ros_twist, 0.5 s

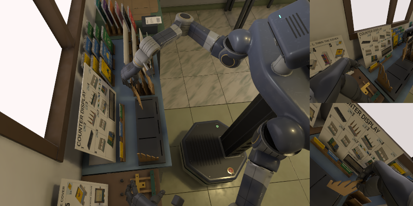R 566 -188 973, -5 0 -100, 99 15 -5, 0, tips 15 40 124, 23 53 126, 7 54 125, -9 40 59, -20 37 56. L 534 300 1003, -13 -55 -83, -93 35 -9, 96, tips 15 12 123, 21 -106 124, 4 -106 125, -13 -107 122, -28 -104 102. Base. Camera 502 367 1750, -4 -49 -87, -99 11 -1

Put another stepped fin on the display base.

right_twist: {linear: {x: -0.011, y: 0.114, z: -0.006}, angular: {x: 0.04, y: -0.09, z: 0.69}}
right_gripper: {position: 0.000}
right_thumb: {thumb_x: 0.000, thumb_y: 0.000, thumb_z: 0.000}
right_index: {index_x: 0.000, index_y: 0.000, index_z: 0.000}
right_middle: {middle_x: 0.000, middle_y: 0.000, middle_z: 0.000}
right_ring: {ring_x: 0.000, ring_y: 0.000, ring_z: 0.000}
right_little: {little_x: 0.000, little_y: 0.000, little_z: 0.000}
left_twist: {linear: {x: 0.000, y: 0.000, z: 0.000}, angular: {x: 0.00, y: 0.00, z: 0.00}}
left_gripper: {position: 0.096}
left_thumb: {thumb_x: 0.000, thumb_y: 0.000, thumb_z: 0.000}
left_index: {index_x: 0.000, index_y: 0.000, index_z: 0.000}
left_middle: {middle_x: 0.000, middle_y: 0.000, middle_z: 0.000}
left_ring: {ring_x: 0.000, ring_y: 0.000, ring_z: 0.000}
left_little: {little_x: 0.000, little_y: 0.000, little_z: 0.000}
cmd_vel: {linear: {x: 0.000, y: 0.000}, angular: {z: 0.000}}
